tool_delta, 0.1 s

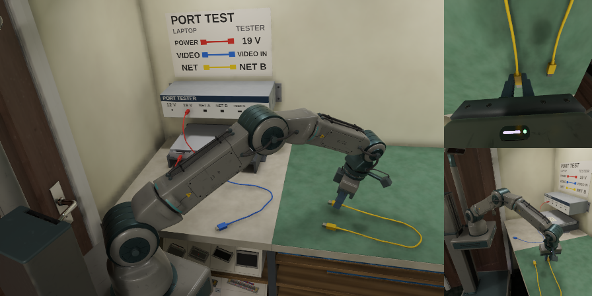R 293 741 913, -27 95 13, -44 0 -90, 15. Camera 781, -5 49 87, 100 9 0

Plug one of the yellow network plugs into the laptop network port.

R463497470504500512485
